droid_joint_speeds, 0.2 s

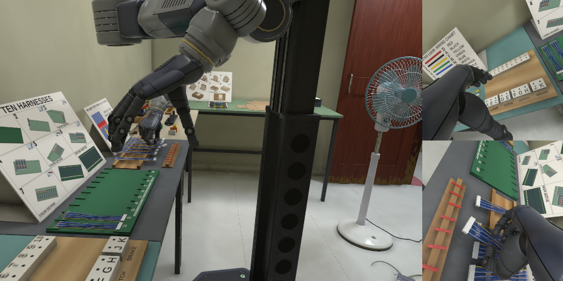R joints 100 73 -129 94 113 -38 -88, 312 -338 39, 4 -2 -100, 48 88 0, 9, tips 18 29 107, 18 63 108, 6 44 67, -10 41 60, -22 41 54. L joints -5 85 91 131 -54 -113 -118, 302 380 274, 0 0 -100, -100 0 0, 96, tips 15 12 123, 21 -106 124, 4 -106 125, -13 -107 122, -28 -104 102. Torso joints 656. Base. Camera 307 833 411, -19 -94 -28, -98 19 4

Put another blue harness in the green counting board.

[-0.60, 0.06, -0.28, 0.41, -0.53, 0.71, 0.91, 0.93, 0.000, 0.000, 0.000, 0.000, 0.000, 0.000, 0.000, 0.000, 0.000, 0.000, 0.000, 0.000, 0.000, 0.000, 0.000, 0.00, 0.00, -0.01, 0.00, -0.01, -0.01, 0.00, 0.00, 0.000, 0.000, 0.000, 0.000, 0.000, 0.000, 0.000, 0.000, 0.000, 0.000, 0.000, 0.000, 0.000, 0.000, 0.000, -0.003, 0.000, 0.000, 0.00]
